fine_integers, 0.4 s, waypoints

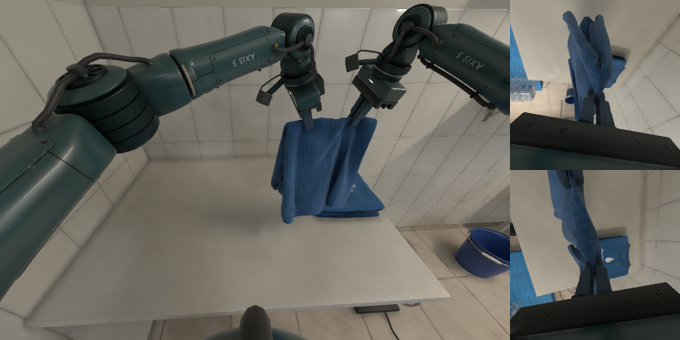R 600 -266 1223, 28 16 -95, 94 17 31, 7. L 576 -137 1224, 32 -36 -88, 95 15 29, 6. Base. Head 0 36. Camera 118 0 1406, 81 0 -59, 0 -100 0
59955,-26551,122254,18986,23062,4610,672,57615,-13698,122378,17770,19511,-672,550,0,0,0,15,6294

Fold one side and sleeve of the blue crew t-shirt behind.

59865,-26494,122421,18967,23064,4620,747,57465,-13700,122471,17751,19510,-666,464,34,2,-17,34,6294
